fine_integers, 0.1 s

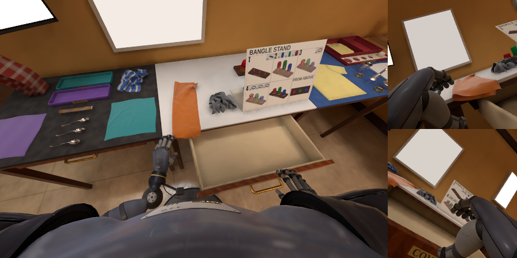R 188 -338 812, 76 12 -63, 63 9 77, 78, tips 15 0 124, 21 93 126, 4 93 125, -12 94 122, -28 95 107. L 374 74 794, 76 -33 -56, -62 -10 -78, 72, tips 15 -3 124, 21 -90 126, 4 -90 125, -12 -91 122, -27 -92 108. Base. Head -3 58. Camera 119 -4 1344, 53 -3 -85, -5 -100 0
18844,-33841,81211,15801,18449,8778,7802,1469,8,12408,2132,9296,12553,395,9323,12507,-1236,9399,12167,-2778,9457,10723,37387,7448,79398,-16941,18154,-12110,7229,1482,-288,12409,2089,-9001,12570,403,-9032,12530,-1223,-9081,12178,-2718,-9248,10794,0,0,0,-538,10116

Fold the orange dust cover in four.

21997,-32576,82584,15892,18698,8945,7804,1477,17,12411,2138,9316,12551,382,9337,12571,-1231,9404,12162,-2785,9514,10727,37787,7316,79396,-16904,18144,-12157,7231,1490,-298,12412,2084,-9022,12568,408,-9053,12532,-1219,-9102,12177,-2728,-9329,10794,-9,1,0,-534,10116
